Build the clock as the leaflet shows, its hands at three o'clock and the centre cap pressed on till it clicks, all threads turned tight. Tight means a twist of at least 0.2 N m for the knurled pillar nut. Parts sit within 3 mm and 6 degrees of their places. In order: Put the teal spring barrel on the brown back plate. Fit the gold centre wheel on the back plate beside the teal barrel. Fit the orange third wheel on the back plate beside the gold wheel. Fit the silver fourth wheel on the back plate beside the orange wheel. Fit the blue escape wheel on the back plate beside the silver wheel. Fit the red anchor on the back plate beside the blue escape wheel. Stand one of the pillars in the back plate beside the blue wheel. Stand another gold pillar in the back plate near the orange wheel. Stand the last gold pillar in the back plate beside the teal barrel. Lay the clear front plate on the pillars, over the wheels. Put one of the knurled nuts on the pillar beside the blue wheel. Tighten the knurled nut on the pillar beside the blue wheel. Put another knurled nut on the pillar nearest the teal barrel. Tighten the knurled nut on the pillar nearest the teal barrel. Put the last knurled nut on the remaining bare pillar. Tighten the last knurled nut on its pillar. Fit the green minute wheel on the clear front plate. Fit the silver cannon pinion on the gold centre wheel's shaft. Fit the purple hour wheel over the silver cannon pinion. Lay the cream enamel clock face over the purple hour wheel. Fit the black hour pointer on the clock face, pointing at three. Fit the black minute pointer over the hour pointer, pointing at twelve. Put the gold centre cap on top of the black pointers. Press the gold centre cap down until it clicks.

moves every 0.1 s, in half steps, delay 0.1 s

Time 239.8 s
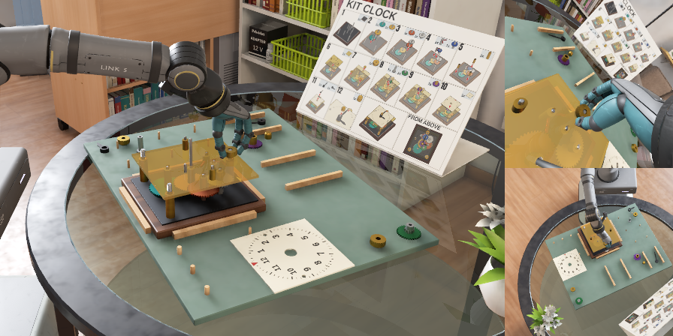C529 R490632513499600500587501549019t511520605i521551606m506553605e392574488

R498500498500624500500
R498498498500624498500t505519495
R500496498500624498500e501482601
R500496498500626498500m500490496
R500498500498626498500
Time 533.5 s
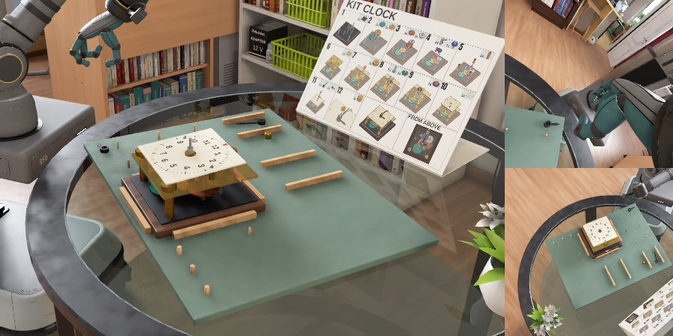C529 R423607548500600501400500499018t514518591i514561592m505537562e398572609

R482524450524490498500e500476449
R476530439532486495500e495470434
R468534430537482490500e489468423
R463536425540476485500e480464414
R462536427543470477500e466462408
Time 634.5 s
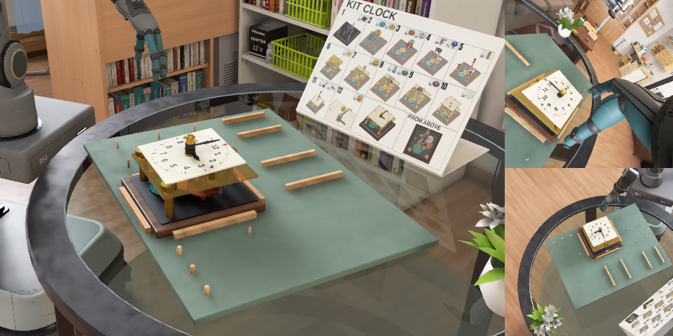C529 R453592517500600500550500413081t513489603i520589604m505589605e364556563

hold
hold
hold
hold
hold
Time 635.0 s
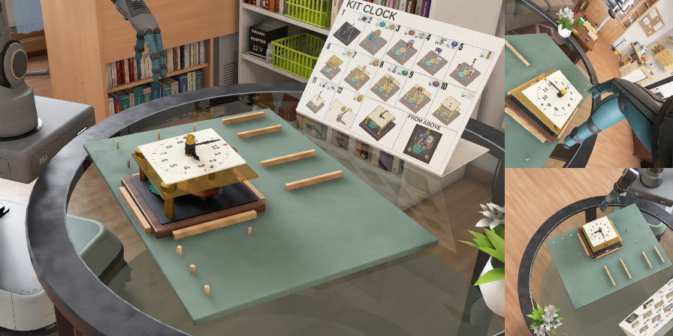C529 R453592517500600500550500413081t513489603i520589604m505589605e364556563

done
